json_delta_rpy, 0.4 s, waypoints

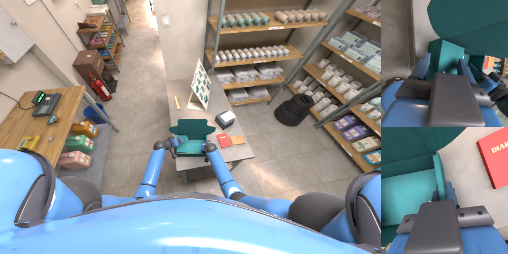R 519 -95 24, 51 3 -86, 6 -100 0, 13. L 512 114 84, 56 -37 -74, 6 -87 48, 68. Base. Camera 97 5 929, 54 3 -84, 6 -100 0

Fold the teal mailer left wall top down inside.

{"right": {"position": {"x": 1.0, "y": -1.2, "z": -6.4}, "rotation": {"roll": 0.2, "pitch": -1.7, "yaw": -0.1}, "grip": 0.04}, "left": {"position": {"x": 2.2, "y": -4.1, "z": -7.5}, "rotation": {"roll": 15.3, "pitch": 1.3, "yaw": 0.1}, "grip": 0.50}}
